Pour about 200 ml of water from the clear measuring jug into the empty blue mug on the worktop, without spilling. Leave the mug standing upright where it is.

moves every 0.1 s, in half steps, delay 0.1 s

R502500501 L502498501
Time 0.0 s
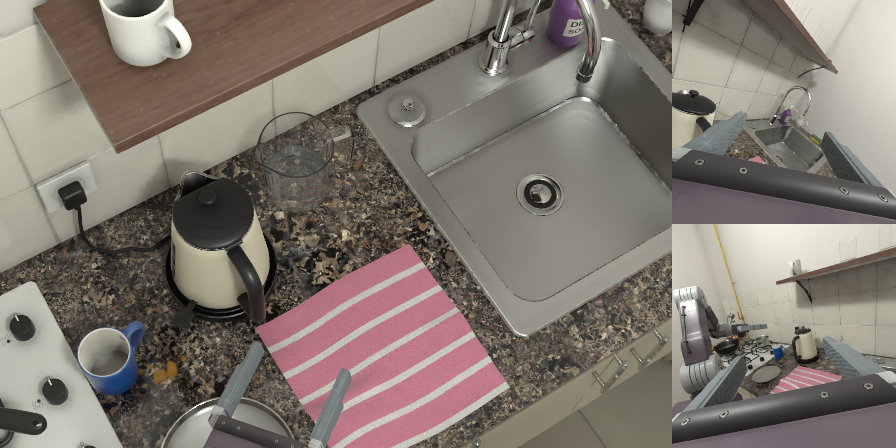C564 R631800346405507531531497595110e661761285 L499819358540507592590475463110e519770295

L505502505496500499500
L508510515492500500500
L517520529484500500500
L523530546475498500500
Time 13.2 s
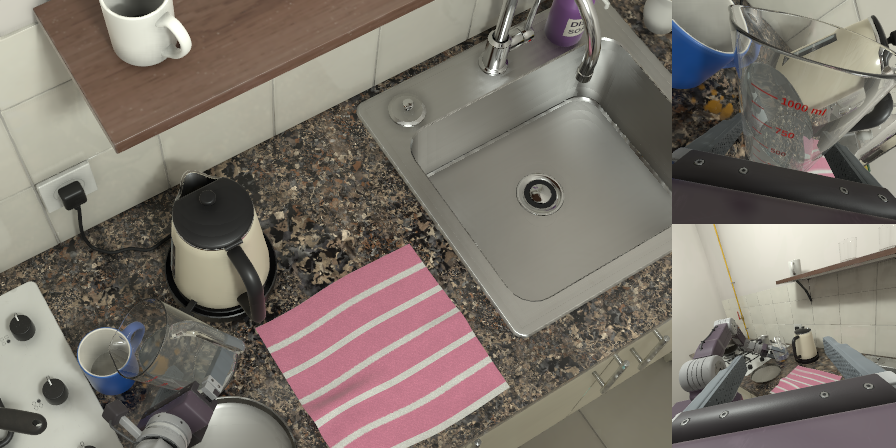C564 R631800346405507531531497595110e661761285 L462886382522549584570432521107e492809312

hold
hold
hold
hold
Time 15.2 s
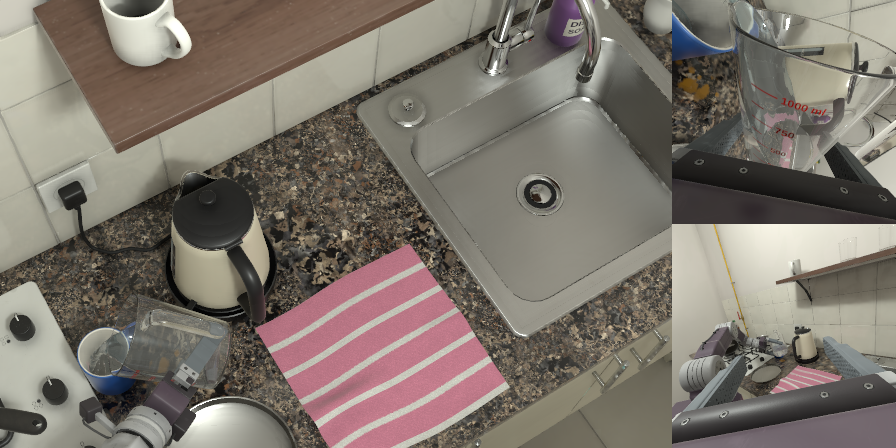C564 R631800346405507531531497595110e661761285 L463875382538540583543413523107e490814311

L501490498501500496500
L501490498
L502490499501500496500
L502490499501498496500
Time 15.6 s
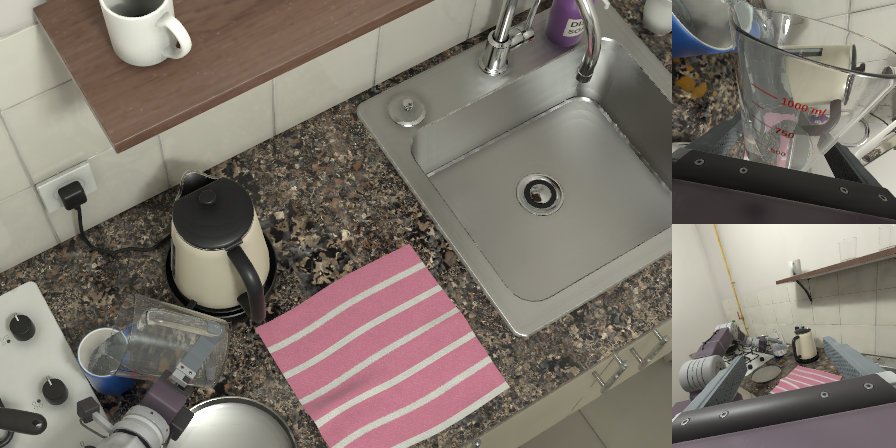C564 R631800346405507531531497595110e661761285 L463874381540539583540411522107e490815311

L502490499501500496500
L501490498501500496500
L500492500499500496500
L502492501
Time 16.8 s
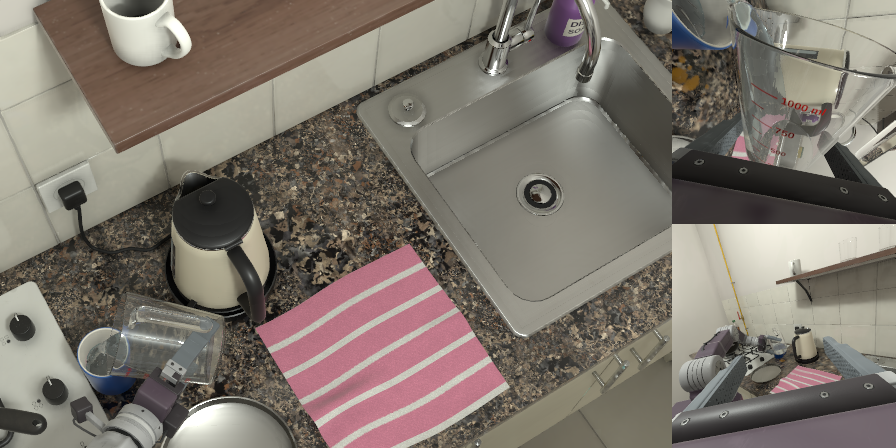C564 R631800346405507531531497595110e661761285 L463870382543535583530408523107e489819311

L505516497502500517500
L505524497501500525500
L507530498500500529500
L504530499500500529500
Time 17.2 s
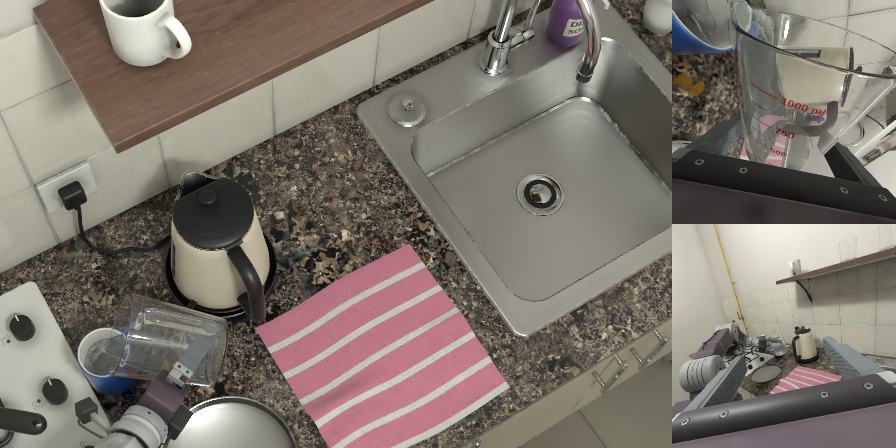C564 R631800346405507531531497595110e661761285 L463874382538539584542412522107e490814311

L502526499501500525500
L502518499501500519500
L502512499501500513500
hold
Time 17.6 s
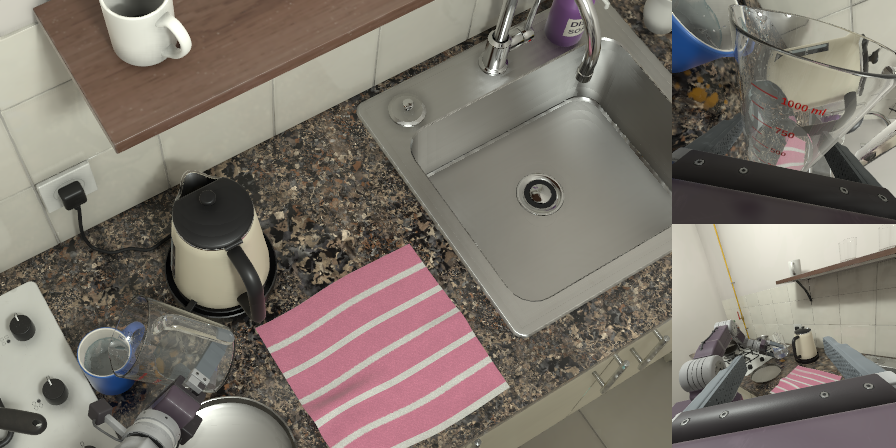C564 R631800346405507531531497595110e661761285 L463880382531545584556420522107e491811311

hold
L501496498499500502500
hold
hold
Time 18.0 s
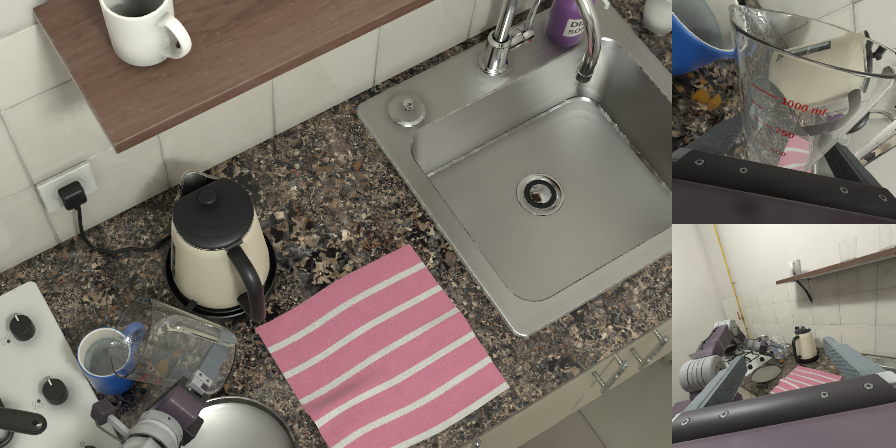C564 R631800346405507531531497595110e661761285 L463881381530546584558421522107e491810311

hold
hold
hold
hold
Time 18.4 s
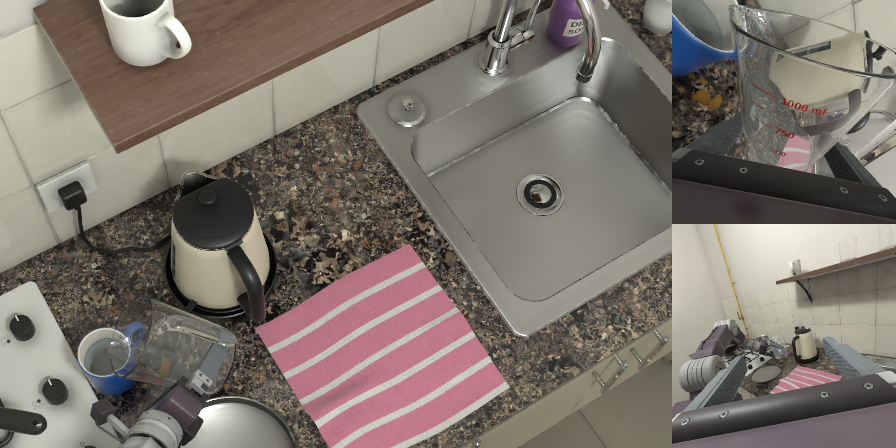C564 R631800346405507531531497595110e661761285 L463881381530546584558421522107e491810311

hold
hold
hold
hold
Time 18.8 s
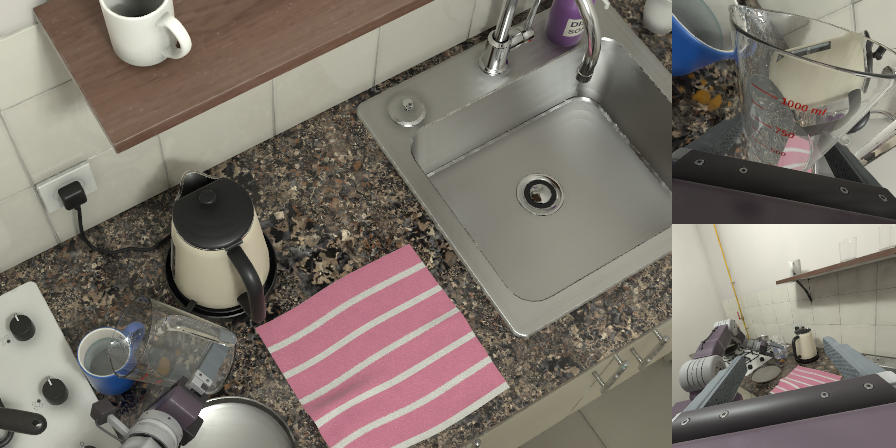C564 R631800346405507531531497595110e661761285 L463881381530546584558421522107e491810311

hold
hold
hold
hold
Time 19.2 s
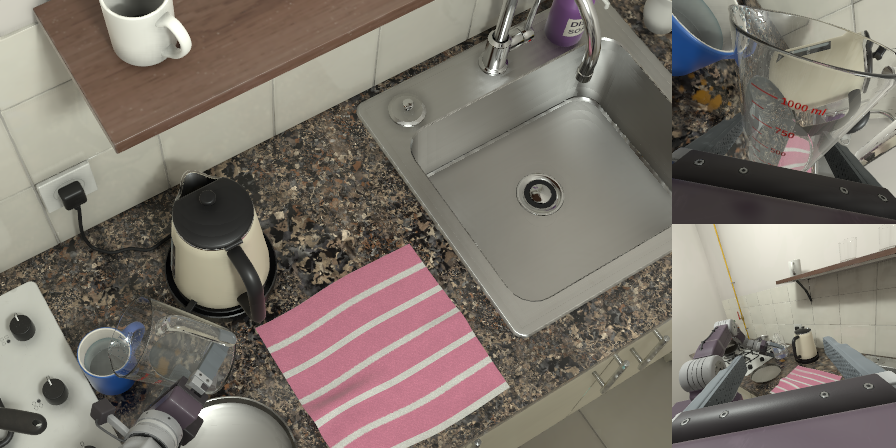C564 R631800346405507531531497595110e661761285 L463881381530546584558421522107e491810311

hold
hold
L502488501501502504500
L501476502502502509500
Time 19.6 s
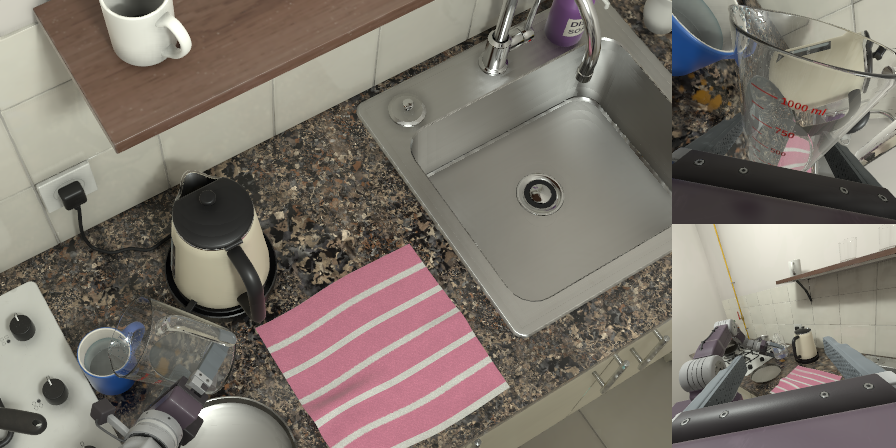C564 R631800346405507531531497595110e661761285 L463881381530546584558421522107e491810311

L499464504503502513500
L499456504502502517500
L498446506502504523500
L496436507503504528500
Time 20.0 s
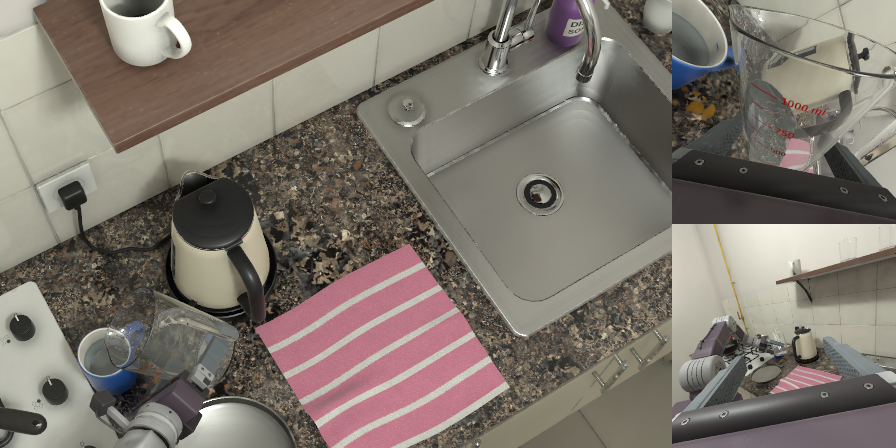C564 R631800346405507531531497595110e661761285 L462873383526548584566428520107e495801312

L495426509504502532500
L496422514505502535500
L501420519505504535500
L504422524503502534500
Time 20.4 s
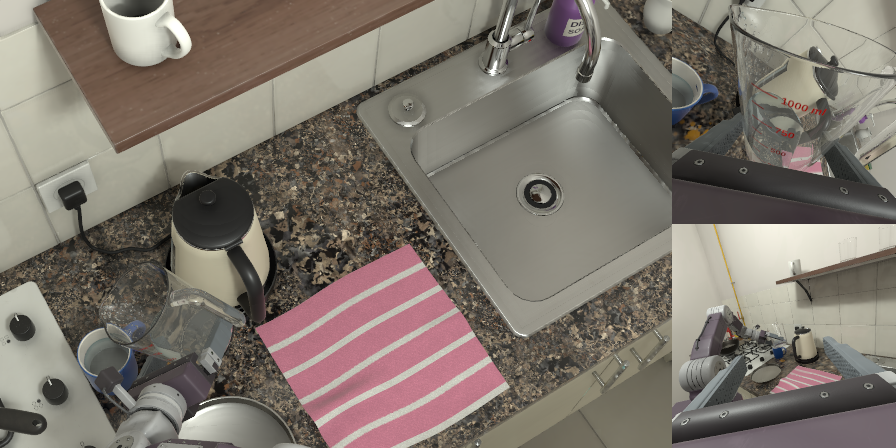C564 R631800346405507531531497595110e661761285 L461858385516551585582446517107e503788312

L507424529503500534500
L511424536505500535500
L518424548505500536500
L523428560503498536500
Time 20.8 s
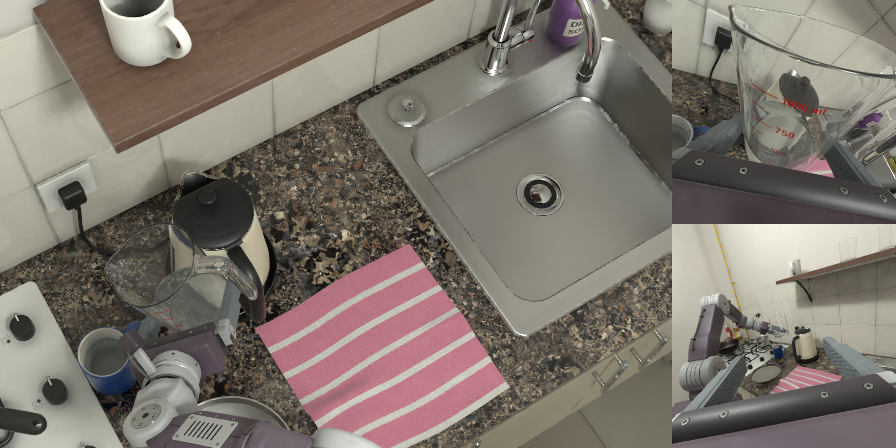C564 R631800346405507531531497595110e661761285 L462843393503551586593468516107e515776313

L531436570502498532500
L537446578501496527500
L541458586502494521500
L542470588504492518500
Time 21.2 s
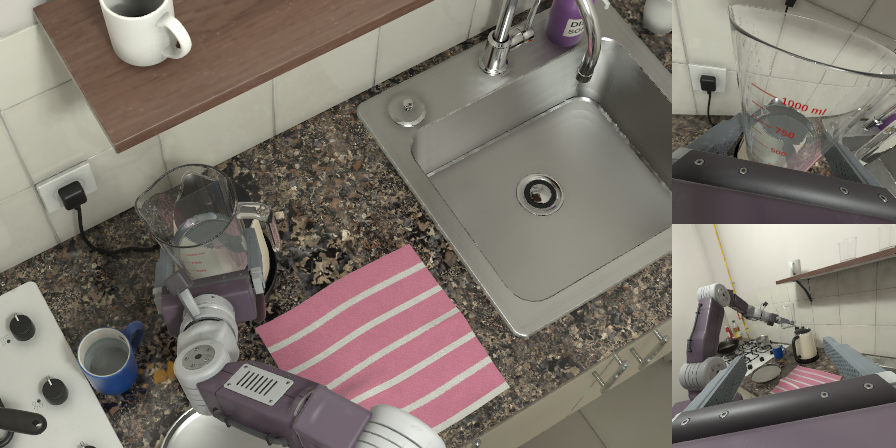C564 R631800346405507531531497595110e661761285 L469831409489551586598490519107e526771318

L544484589501490513500
L547494587500490508500
L547508587500488506500
L547520585501486504500
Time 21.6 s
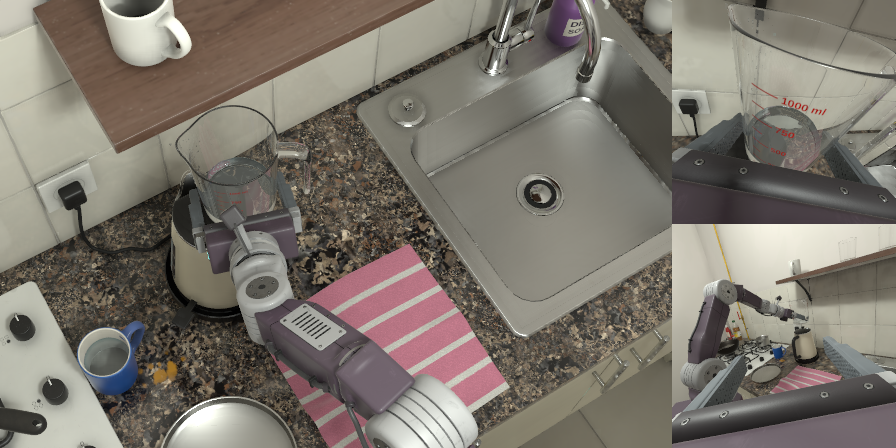C564 R631800346405507531531497595110e661761285 L478829428478549584597499526107e532772327

L546532583499484502500
L543540580498484501500
L538550574499482502500
L534558572500482500500
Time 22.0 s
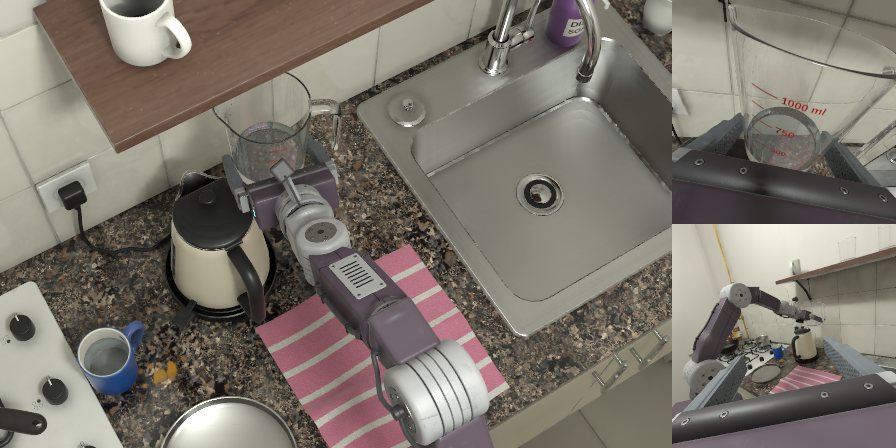C564 R631800346405507531531497595110e661761285 L487838446467550580593501537107e536780340

L530568564502480501500
L524576556501480502500
L518582548503480503500
L513588537502482501500
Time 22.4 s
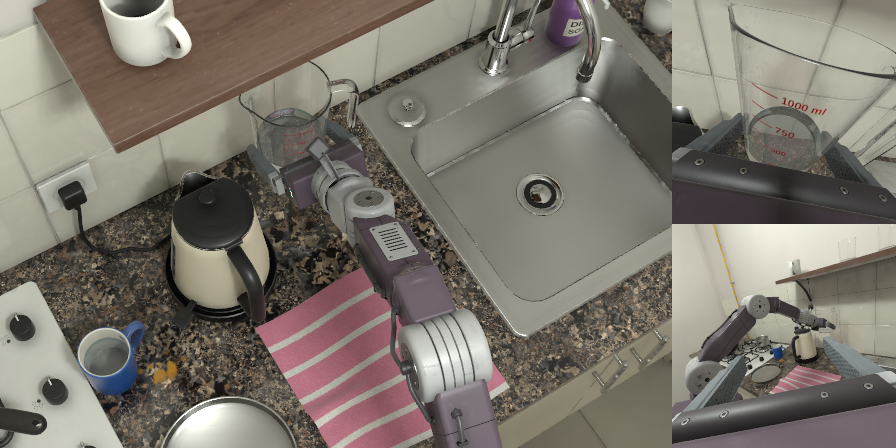C564 R631800346405507531531497595110e661761285 L493854459455550574586502551107e541796354

L507590527502484501500
L503592519504486501500
L501588513504488501500
L500580506504492501500
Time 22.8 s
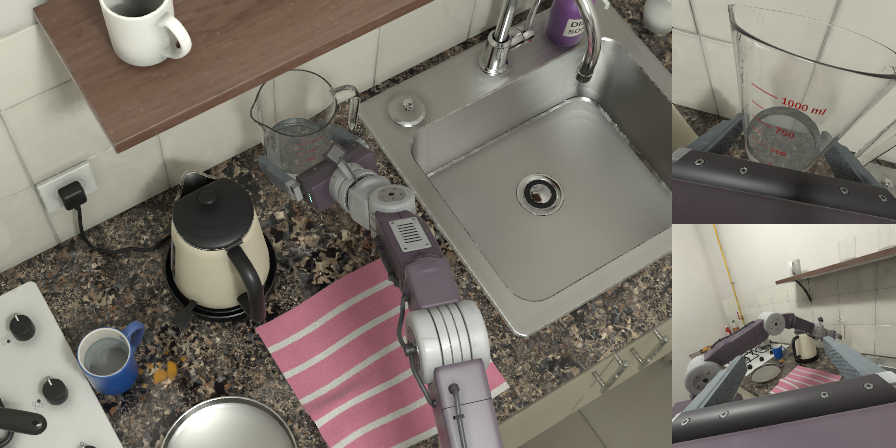C564 R631800346405507531531497595110e661761285 L494874465446549568579502561107e543815362

L499572502504494501500
L500564500504496501500
L499556498502496501500
L499548496502498501500
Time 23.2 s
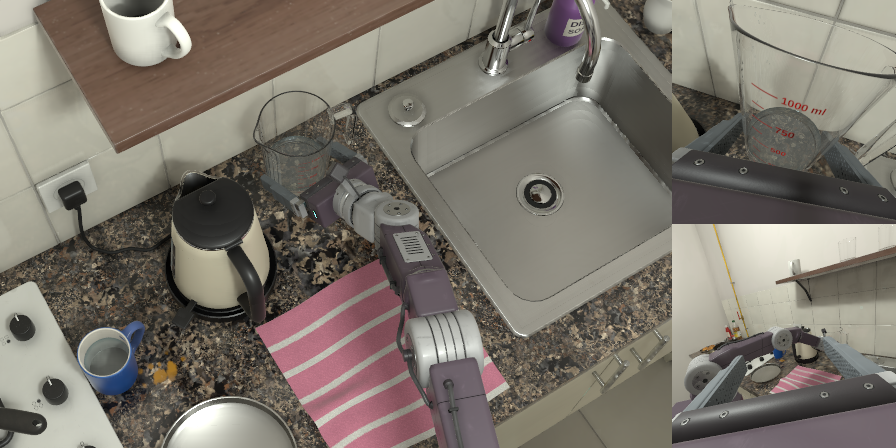C564 R631800346405507531531497595110e661760285 L494889466443548567577502564107e544829364

L501538496
L501530496504500499500
L501522496
L501514496
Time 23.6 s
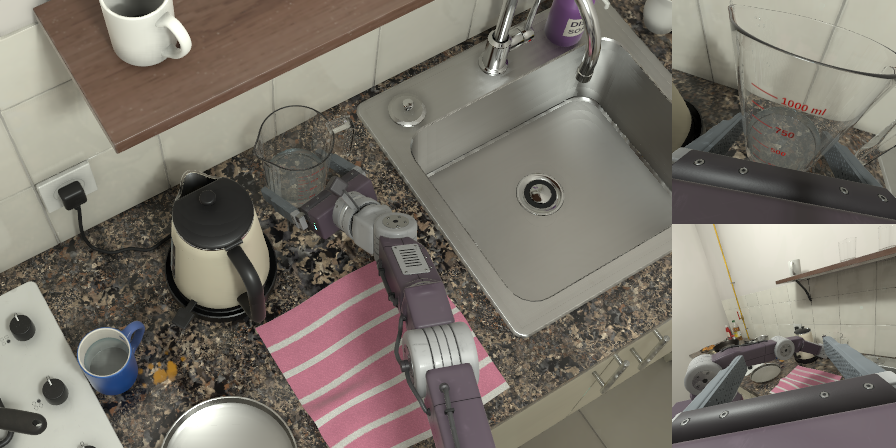C564 R631800346405507531531497595110e661761285 L494898466443547567576500565107e544838364

L501510496502500501500
L501510496
L501506496
hold
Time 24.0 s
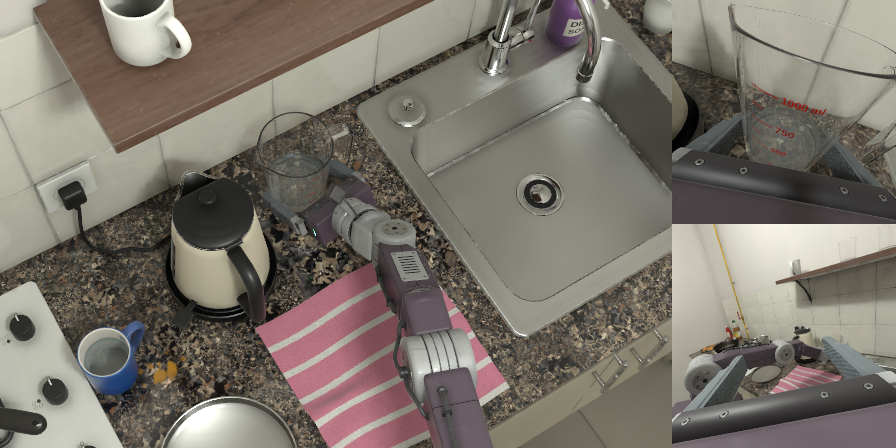C564 R631800346405507531531497595110e661760285 L494900466443547567576500565107e544841363

hold
hold
L502500499500500500510
hold
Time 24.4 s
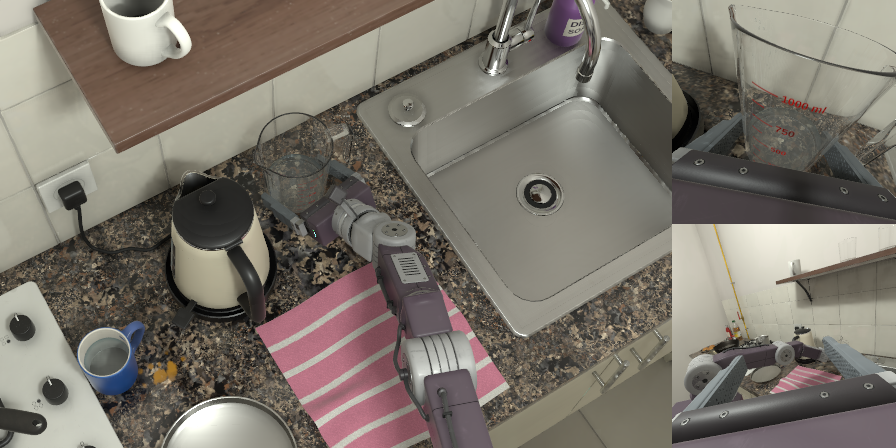C564 R631800346405507531531497595110e661761285 L494900466443546567576500565107e544841363

hold
L502496494
L507492489
L513486483
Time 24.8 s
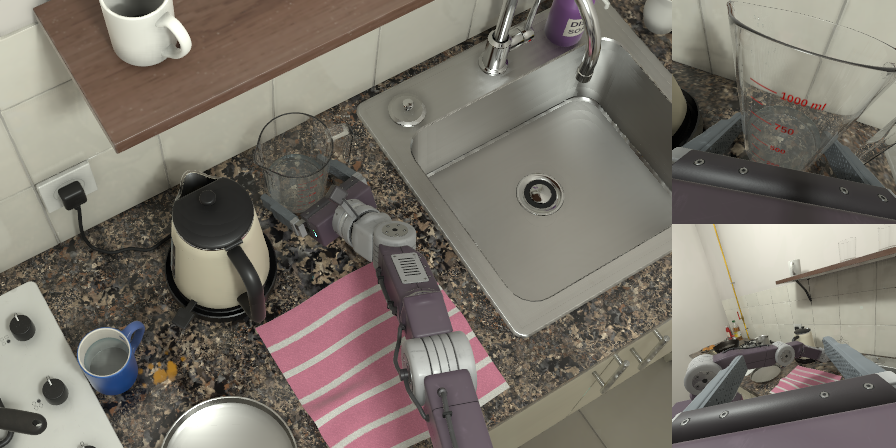C564 R631800346405507531531497595110e661761285 L494901466443546567576500565110e544839364

L519480476
L525476469
L531472463
L537466454
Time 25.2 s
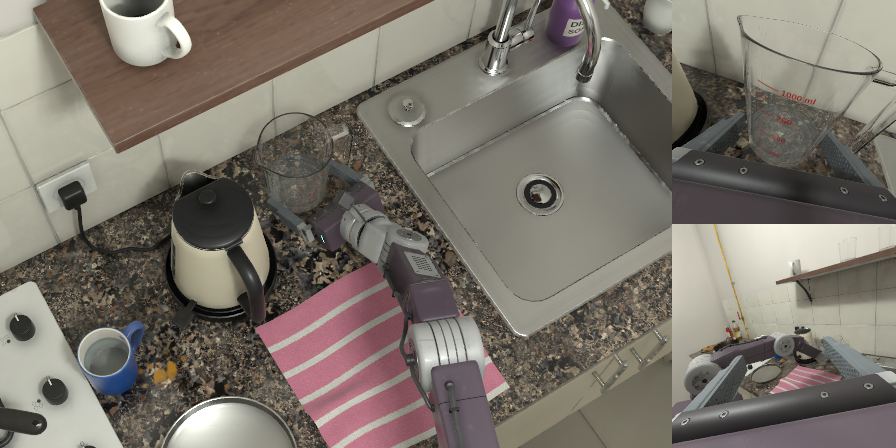C564 R631800346405507531530497595110e661761285 L498897461443546568576500565110e546824364

L538464450
L537466454
L531472461
L522480471
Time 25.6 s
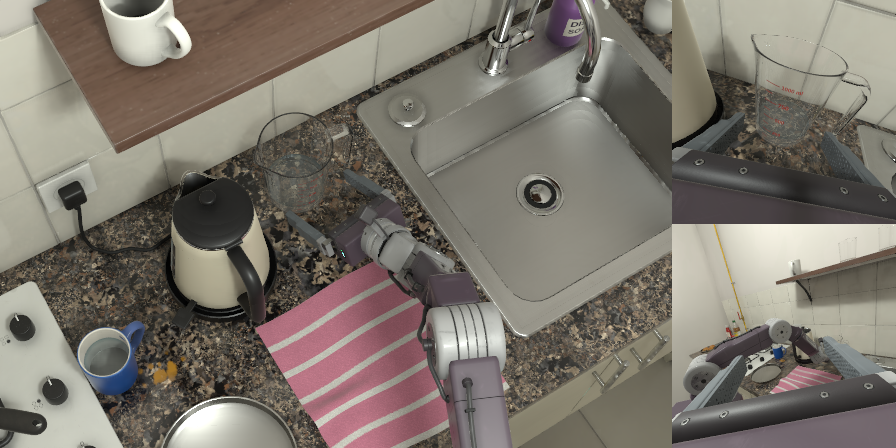C564 R631800346405507531530497595110e661761285 L506890451443546568576500564110e551810362

L513486481
hold
L501496496
hold
